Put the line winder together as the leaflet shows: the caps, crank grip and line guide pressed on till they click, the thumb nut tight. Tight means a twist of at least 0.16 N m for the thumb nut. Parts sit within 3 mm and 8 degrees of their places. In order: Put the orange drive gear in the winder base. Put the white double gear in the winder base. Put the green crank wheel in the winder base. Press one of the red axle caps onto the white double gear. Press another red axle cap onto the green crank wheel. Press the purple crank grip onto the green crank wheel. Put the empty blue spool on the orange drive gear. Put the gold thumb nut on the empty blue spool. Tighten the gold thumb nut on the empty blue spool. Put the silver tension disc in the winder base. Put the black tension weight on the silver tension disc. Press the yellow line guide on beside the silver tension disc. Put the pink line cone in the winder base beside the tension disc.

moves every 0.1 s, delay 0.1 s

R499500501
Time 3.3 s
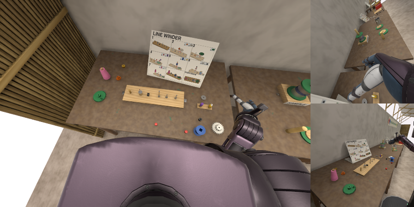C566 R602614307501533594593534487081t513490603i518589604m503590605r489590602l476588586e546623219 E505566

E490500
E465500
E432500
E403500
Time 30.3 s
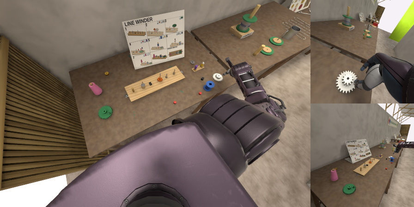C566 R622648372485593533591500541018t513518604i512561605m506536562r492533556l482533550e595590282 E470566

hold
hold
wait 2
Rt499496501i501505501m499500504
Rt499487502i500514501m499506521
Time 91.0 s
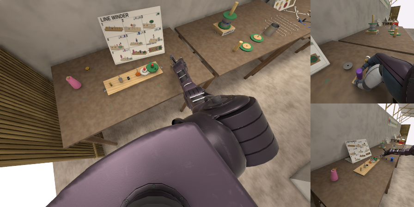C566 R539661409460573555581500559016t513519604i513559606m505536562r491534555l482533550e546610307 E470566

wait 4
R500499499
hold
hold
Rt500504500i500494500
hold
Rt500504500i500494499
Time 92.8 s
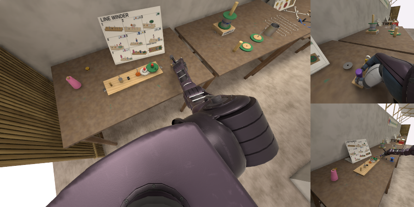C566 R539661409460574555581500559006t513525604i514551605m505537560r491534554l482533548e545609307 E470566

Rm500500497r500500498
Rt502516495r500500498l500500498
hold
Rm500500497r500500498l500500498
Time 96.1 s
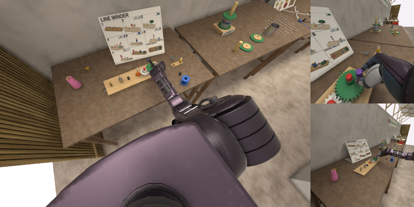C566 R503650392458572554581502559006t513525604i513550605m505538552r492536547l482535543e534619293 E470566

R499505499t503516495
R499503499
hold
hold
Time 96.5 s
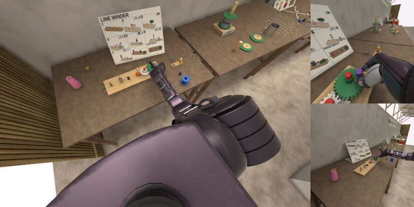C566 R503652392458572555581502559006t514525604i513550605m505538552r492536547l482535543e533619293 E470566

R500500499t502520493i503481492
R500503499t504531486i506471484m500500501
R499505499t505535482i507467479
R499507499i506466479
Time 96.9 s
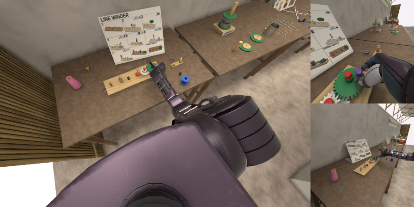C566 R503653392458572555581502559005t514526604i514550605m505538553r492536547l482535543e533619293 E470566

R499508499
R498509499t503534482m500500499
R498509499t501534482i508466479
R498509499
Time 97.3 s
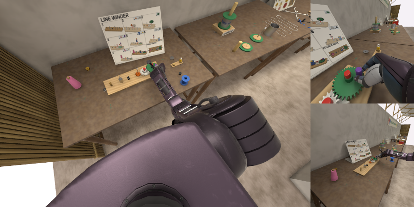C566 R503654392458572555581502559004t517527604i513550605m506538553r492536547l482535543e533619294 E470566

R498510499
R497510499
R497510499
R498511499
Rt499533483
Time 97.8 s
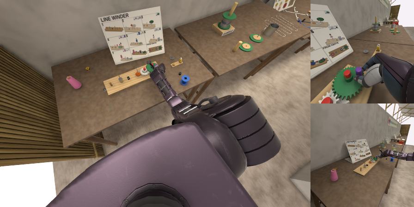C565 R503654392458571556581502559004t518527604i513550605m506538552r492536547l482535543e532619294 E470566

Rt500534481
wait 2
R498499501e504499503
R498497500e504499503
R498495500e503499503
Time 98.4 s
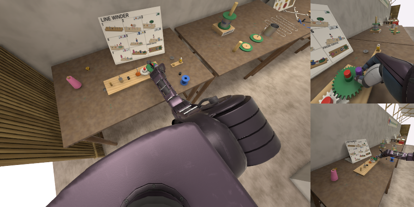C566 R503654392458572555581502559004t517528604i513551605m506538552r492536547l482535543e533619293 E470566

R497493499
hold
hold
hold
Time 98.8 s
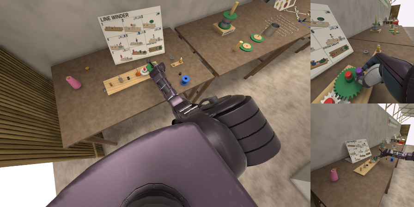C566 R503653391458573554581502559004t515528604i513551605m506538552r492536547l482535543e534619293 E470566

Rt503526488i506472486
R499498498t501510497i502490497
Rt500499500i500501500
Rt501497500i500503500
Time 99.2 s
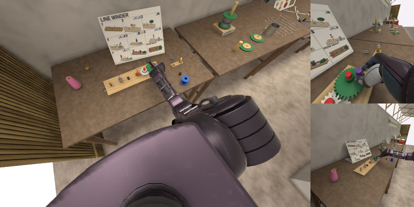C566 R503652391458573554581502559006t515527604i513553606m506538552r492536547l482535543e534619293 E470566

R500499499t501495500i500504500
R500500499t499492500i500506499m500499504r500500501l500500502
Rt498494500i500505499m500499503r500498505l500499503
Rt498497501i500502500m500499506r500500504l501498505
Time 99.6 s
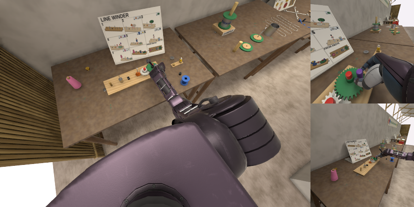C566 R503652391458572555581502559014t515521604i513558605m506537554r492536548l482535544e534619293 E470566

Rm500499506r500499503l500499503
R500501499t499501500m500500505r500500502l500500503
Rm500500504l500500502
Rr500500502
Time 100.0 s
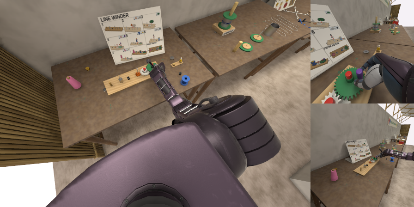C566 R503653391458572555581502559015t513520605i513559606m506536560r492534552l482534548e534619293 E470566

hold
Rr500500502l500500501
hold
R499496499
R499491498
R501489499
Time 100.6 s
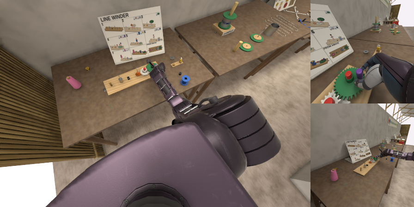C566 R503652391458573554581502559015t513520604i513559606m506536562r492534555l482533550e534619293 E470566

R505490502
R509494506
R511496509
R510499511
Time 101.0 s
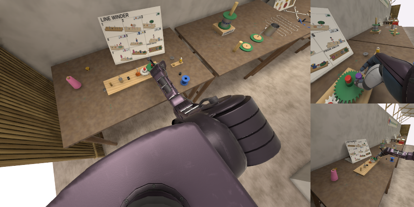C566 R505649393458573554581503559015t513520604i513559606m506536562r492534555l482533550e536618295 E470566

R508499511
R505500510
R502499509
R501499508
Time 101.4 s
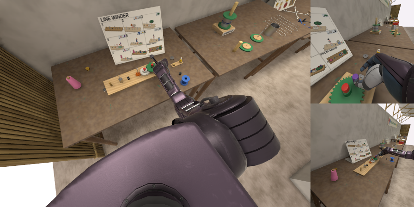C566 R508649397458572554581503559015t513520604i513559606m506536562r492534555l482533550e536616298 E470566

R500499506
R500499504
hold
hold
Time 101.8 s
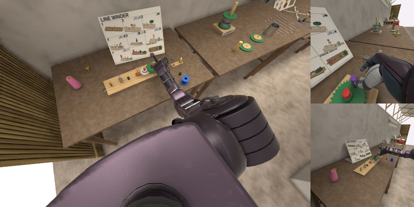C566 R508649399458573554581502559015t513519604i513559606m506536562r492534555l482533550e536615299 E470566

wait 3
R499499499
hold
hold
R501491497
R505484493
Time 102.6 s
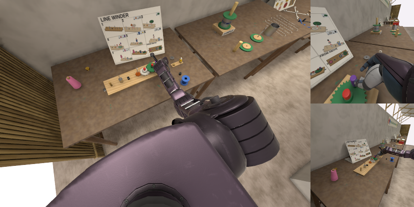C566 R508649399458573554581502559015t513519604i513559606m506536562r492534555l482533550e535615299 E470566

R516482485e522504490
R527486478500499499500
R538489471500498499500
R545491466500497499500
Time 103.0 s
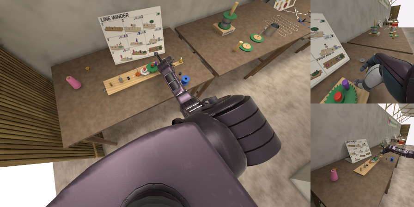C566 R518642392458573554580502560015t513520604i513559606m506536562r492534555l482533550e546618293 E470566

R548493464500497499500
R549495464500497499500e552495465
R549498464500497499500e552490464
R549501463499497499500e550486462
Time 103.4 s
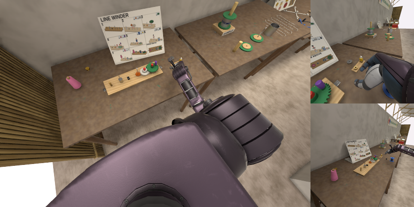C566 R534640380457573553578501563015t513520604i513559606m506536562r492534555l482533550e560618283 E470566

R547504464499497499500e543483461
R544506466500497499500e537482462
R539509470e530482465
R534511474500498499500e523484470
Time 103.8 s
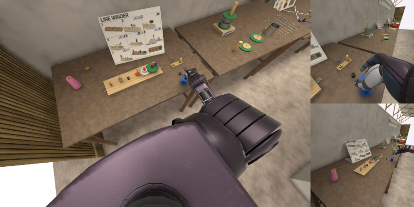C566 R552642367456574550575500566015t513520604i513559606m506536562r492534555l482533550e577612268 E470566

R529511479e517486476
R523511483
R513511491
R504512497
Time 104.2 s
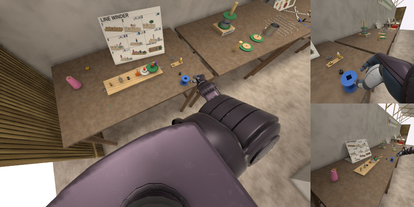C566 R562646359455574550574500567015t513520604i513559606m506536562r492534555l482533550e585606258 E470566

R499509501
hold
R498501500
hold
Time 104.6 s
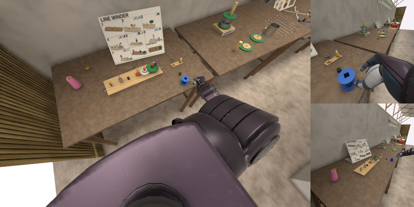C566 R563649359455574550575500567015t513520604i513559606m506536562r492534555l482533550e584607257 E470566

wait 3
R499500501
hold
R499500501
hold
hold
R498508499500501500500t500490500i500510499
R498517498500503500500
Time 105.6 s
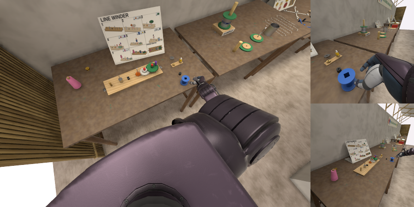C566 R563650359456574550575500566017t513518604i513560606m506536562r492534555l482533550e583608257 E470566

R496524499500506500500i500508500
R495526501500507500500
R490522507500506500500
R487515513
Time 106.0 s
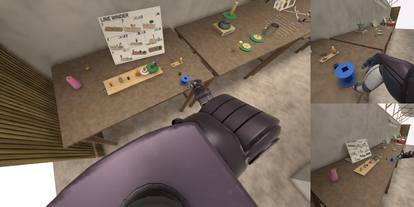C566 R561659360459574553580500561030t512510604i513569605m506536562r492534555l482533550e574615257 E470566

R487508516
R489505515500501499500
R490504512e493504514
R490503511e494503512
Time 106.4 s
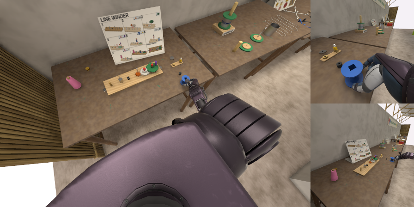C566 R557662366461574554581500559030t513510604i513569606m506536562r492534555l482533550e568618263 E470566

R492502508
R495501506
R497501503
hold
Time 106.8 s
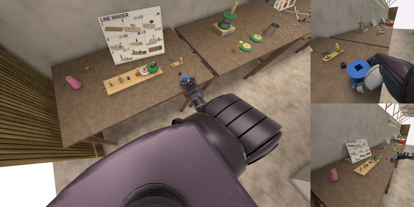C566 R555663368461574554581500559030t513510604i513569606m506536562r492534555l482533550e567618265 E470566

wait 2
Rt500506500i500495500
hold
Ri500495500
Rt500504500i500495500
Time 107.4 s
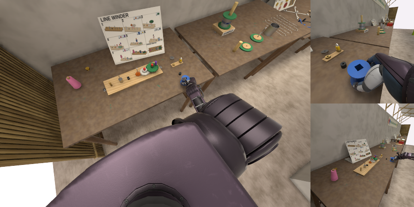C566 R555663368461574554581500559023t513515604i513564606m506536562r492534555l482533550e567618265 E470566

Rt500504500i500494500
Ri500494500
Rt500504500i500494500
Rt500502500i500496499
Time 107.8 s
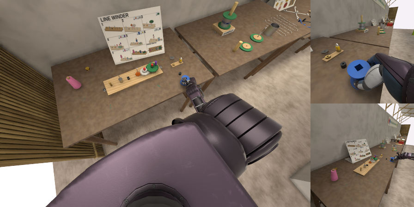C566 R555663368461574554581500559018t513517604i513559606m506536562r492534555l482533550e567618265 E470566

Rt501509498i501490497m500500498r500500499l501500499
Rt501516496i502484495m500500497r500500498l501500498
Rt501519495i502483495
Rt501519495i502483495m500500497r500500498l500500498
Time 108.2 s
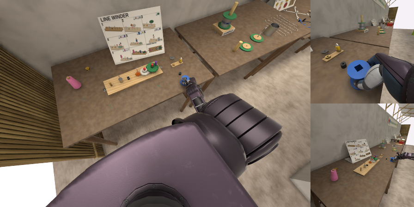C566 R555663368461574554581500559016t513518604i513557605m506536561r492534554l482533549e567618265 E470566

Rm500500497r500500498l500500498
Rr500500498
Rm500500497r500500498l500500498
R499498500
R498493500m500500497r500500498l500501498
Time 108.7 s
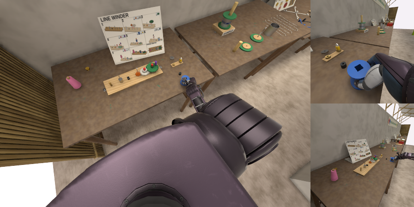C566 R555663368461574554581500559015t512519604i512557605m506536556r492534551l482533546e567618265 E470566

R497487500500499500500
R491481501i503482494m500501498r500500498l500501498
R484476503500498500500
R476471505500497500500
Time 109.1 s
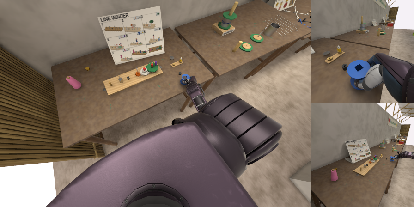C566 R553658369460574554580500560016t512519604i512557605m506537553r492534549l482534544e568618266 E470566

R472467505500496500500i503482495r499501499l500501499
R466462506500495500500e501498515
R462459507500494500500e500498520
R457461508500493500500e495499524
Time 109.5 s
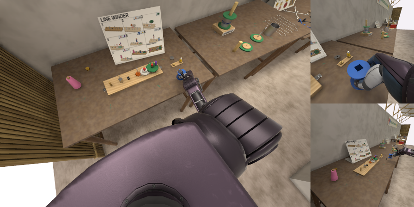C566 R544647370458574552577500563016t512519604i512557605m506537553r491535548l482535543e568617269 E470566

R453465508500492500500m500501500r500501499e487501526
R448472509500492500500e480502528
R444479510500492500500e475503528
R442488510500492500500
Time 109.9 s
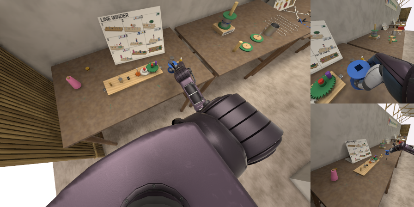C566 R524632374453575547570500571016t512519604i513557605m506538553r491536547l482535543e560618281 E470566

R441494510500492500500
R441500510500492500500
R442502510500492501500
R444505509500493501500
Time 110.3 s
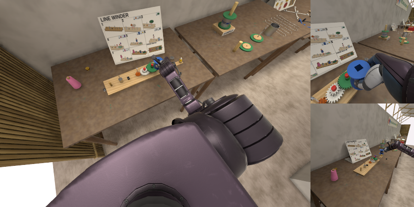C566 R504630377449575542563500577016t512519604i513557605m506538553r491536547l482535543e550619288 E470566

R446506509500494501500e466497516
R452508508500495500500e470496514
R457507507501495500500e473495512
R465507505e477495509
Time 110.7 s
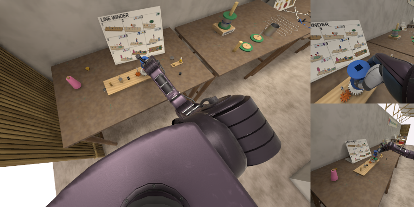C566 R482633381445575537556500583016t512519604i513557605m506538553r491536547l482535543e534618295 E470566

R471506504500497500500e484494510
R480508502e492495509
R488509501e498496507
R495506500
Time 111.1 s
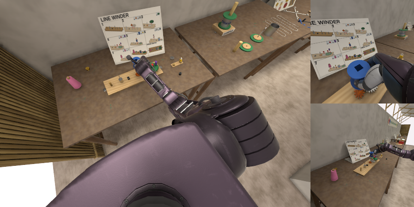C566 R472636383444575535553500585016t512519604i513557605m506538553r491536547l482535543e530616298 E470566

hold
hold
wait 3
R500499498
hold
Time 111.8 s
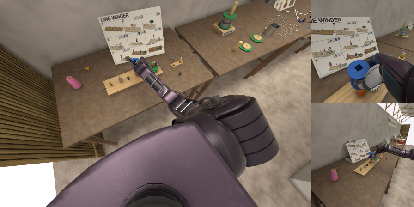C566 R471638383444575535553500585016t512519604i513557605m506538553r491536547l482535543e529616299 E470566

R500499498
hold
hold
R500500498501504500500e499500500
R499501498501510501500e494500500
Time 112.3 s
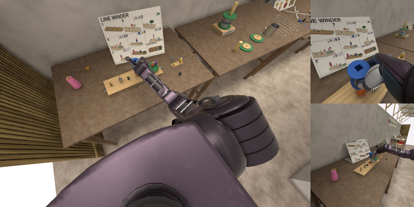C566 R471637383444575536553500585016t512519604i513557605m506538553r491536547l482535543e529616298 E470566

R498502498501516501500
R498502498501518501500e480500496
R498503498501515501500
R499504499
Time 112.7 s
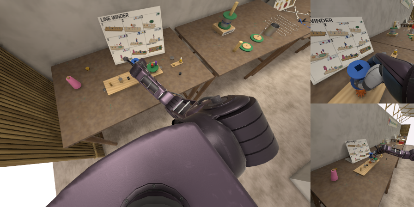C566 R471638383450573545567500574016t512519604i513557605m506538553r491536547l482535543e525616297 E470566

R500506499501503500500
R501506499
R499506498
R499506499
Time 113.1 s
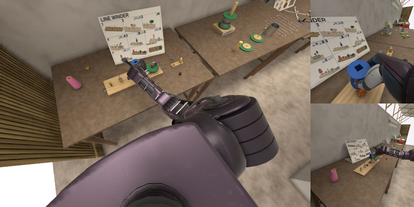C566 R471640383453573550572500569016t512519604i513557605m506538553r491536547l482535543e522616297 E470566

R499506499
R500506499
R499506499
R499506499
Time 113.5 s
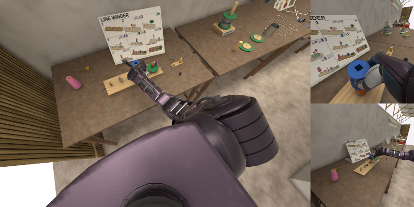C566 R471643383453573550572499569016t512519604i513557605m506538553r491536547l482535543e522616296 E470566

R499505499e502499503
R499505499e504499503
R500506499e503499503
R500506499e502499502
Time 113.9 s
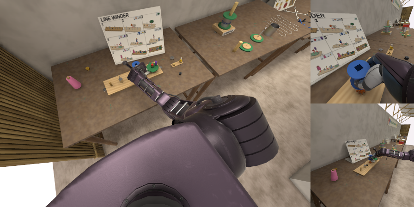C566 R471645383453573550572499569016t512519604i513557605m506538553r491536547l482535543e523616297 E470566

R500506499e502499502
R500505499e502499502
R500506499e502499502
R499506499
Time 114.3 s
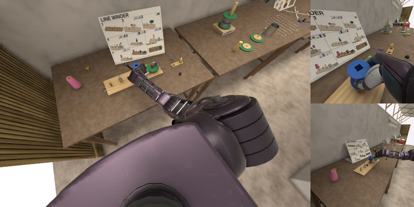C566 R471648383453573550572499569016t512519604i513557605m506538553r491536547l482535543e524615298 E470566

R499506499
R499506499
R499505499
R500505499
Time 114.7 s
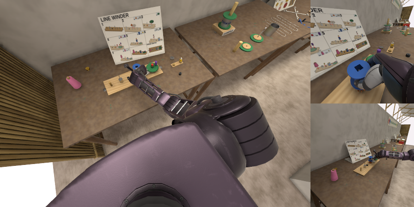C566 R471651383453573550572499569016t512519604i513557605m506538553r491536547l482535543e523615298 E470566

R500506499
R500506499
R499506499
R499505499
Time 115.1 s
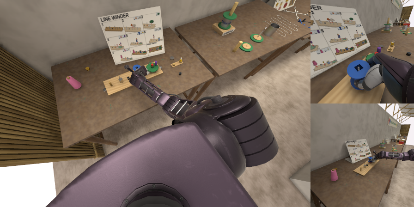C566 R471653383453573550572499569016t512519604i513557605m506538553r491536547l482535543e523615298 E470566

R500504499
R500502499
R500501499
hold
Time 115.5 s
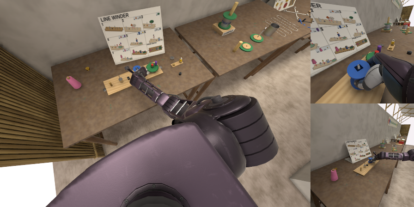C566 R471655383453573550572499569016t512519604i513557605m506538553r491536547l482535543e522615297 E470566

R499500499
hold
hold
R500499499t502511497i502489497
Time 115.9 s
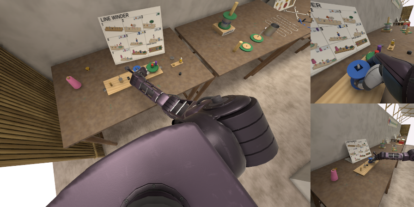C566 R471655383453573550572499569016t512519604i513557605m506538553r491536547l482535543e522615298 E470566

Rt500502500i500498500
R500498499t500498500i500502500
Rt500496500i500504500
Rt500493500i500509500m500500501r500499501l500499501
